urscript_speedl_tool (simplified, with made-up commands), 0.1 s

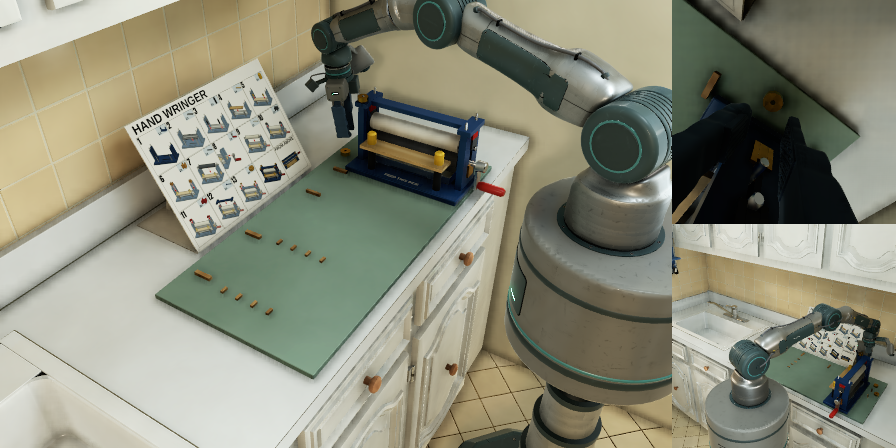R 16 762 1450, 13 99 3, 21 -5 98, 33. Base. Camera 852, -1 60 80, 100 2 0

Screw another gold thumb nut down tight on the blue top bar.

speedl(in_tool([0.001, -0.009, 0.047, 0.00, 0.00, 0.00]), a=5)
rq_move(162)
set_base([0.000, 0.000, 0.00])
